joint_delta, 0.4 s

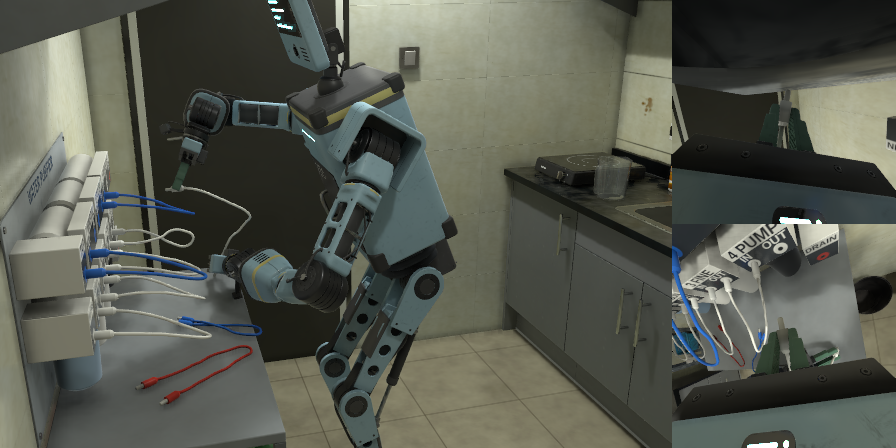R joints 114 33 -82 116 72 -76 90, 499 -44 1067, 43 31 -85, 0 -94 -34, 14. L joints 52 28 -72 102 55 -18 142, 406 -82 814, 27 -90 -34, 94 17 31, 14. Torso joints 447. Base. Camera 522 1756 1532, -23 -92 -31, -97 25 -1

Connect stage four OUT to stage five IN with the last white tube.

R501501501501502499500486 L499515548568482427539486 B500500500
